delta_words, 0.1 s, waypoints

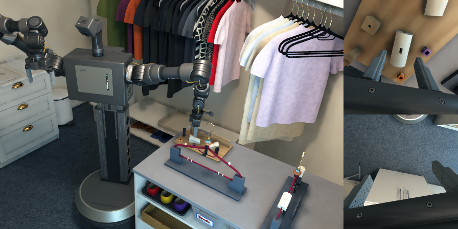R -630 650 1394, 0 100 0, 99 0 -17, 110. L 195 1027 1551, -1 100 0, -18 0 -98, 52. Base. Camera 1111, 2 51 86, 100 -4 0

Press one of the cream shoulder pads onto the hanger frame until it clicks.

R near 1 L left 1 down 34 tipaway 0 B500500500
